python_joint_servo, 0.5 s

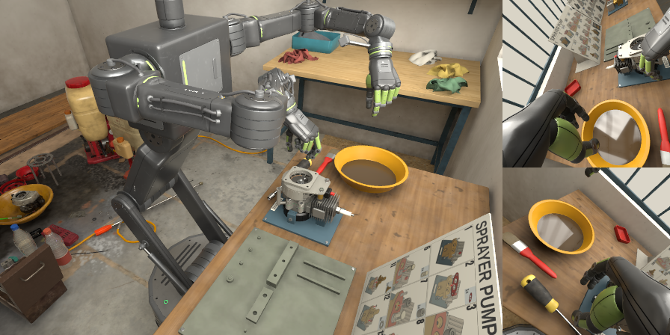R joints 88 -2 -100 111 55 -90 113, 340 116 945, -12 4 -99, 99 7 -11, 43, tips 15 17 124, 24 74 125, 6 75 125, -10 40 66, -22 39 59. L joints 98 65 -94 96 113 -61 -34, 492 274 1047, 0 1 -100, -50 86 1, 19, tips 15 -23 124, 15 -71 126, 6 -43 74, -10 -40 66, -21 -39 60. Torso joints 451. Base. Camera 604 -639 1476, -40 70 -60, 87 48 -2
right.servo_j([1.543, -0.032, -1.746, 1.944, 0.963, -1.572, 1.971])
right.gripper.move(0.043)
right.move_thumb(0.015, 0.017, 0.124)
right.move_index(0.024, 0.074, 0.125)
right.move_middle(0.006, 0.075, 0.125)
right.move_ring(-0.010, 0.040, 0.066)
right.move_little(-0.022, 0.039, 0.059)
left.servo_j([1.709, 1.143, -1.641, 1.678, 1.967, -1.067, -0.587])
left.gripper.move(0.019)
left.move_thumb(0.015, -0.023, 0.124)
left.move_index(0.015, -0.071, 0.126)
left.move_middle(0.006, -0.043, 0.074)
left.move_ring(-0.010, -0.040, 0.066)
left.move_little(-0.021, -0.039, 0.060)
torso.move(0.451)
base.move(0.000, 0.000, 0.000)

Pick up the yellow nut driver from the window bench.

right.servo_j([1.179, -0.118, -1.687, 1.774, 0.739, -1.751, 2.051])
right.gripper.move(0.041)
right.move_thumb(0.015, 0.019, 0.125)
right.move_index(0.024, 0.075, 0.125)
right.move_ring(-0.010, 0.041, 0.066)
right.move_little(-0.021, 0.038, 0.059)
left.servo_j([1.707, 1.142, -1.642, 1.679, 1.966, -1.062, -0.587])
left.move_little(-0.021, -0.039, 0.059)
torso.move(0.453)
